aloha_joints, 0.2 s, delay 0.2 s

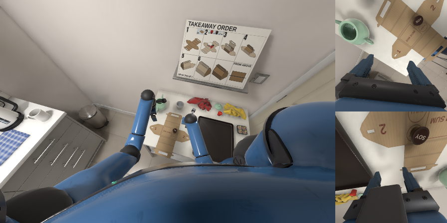R joints 2 -10 106 -8 -78 -153, 439 -259 82, 30 -15 -94, 47 88 1, 62. L joints -26 22 88 2 -106 111, 524 -16 193, 6 -7 -100, -99 11 -6, 94. Torso joints 845. Base. Camera 97 -16 906, 51 -12 -85, -23 -97 0
[-0.462, 0.391, 1.543, 0.041, -1.850, 1.935, 1.00, 0.035, -0.175, 1.853, -0.142, -1.369, -2.677, 0.66, 0.845, 0.000, 0.000, 0.000]

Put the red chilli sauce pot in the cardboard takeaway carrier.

[-0.463, 0.391, 1.542, 0.041, -1.850, 1.936, 1.00, 0.329, -0.039, 1.717, -0.137, -1.356, -2.719, 0.66, 0.845, 0.000, 0.000, 0.000]
